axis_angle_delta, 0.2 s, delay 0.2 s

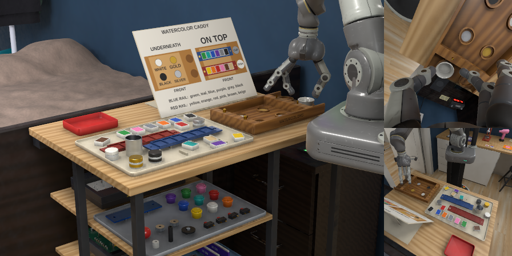R 417 -373 80, 3 1 -100, 97 26 3, 55, tips 0 -41 176, 30 113 166, 0 38 178, -30 113 166. Camera -444 1458 639, 55 -77 -33, -82 -58 -1

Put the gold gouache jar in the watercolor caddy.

position: 2.1 9.3 1.2; rotation: 0.26 0.60 0.76 0.6; gripper: 5.7; thumb: 0.0 0.0 0.0; index: 0.0 1.1 -0.9; middle: 0.0 0.1 0.0; ring: 0.0 1.1 -0.9
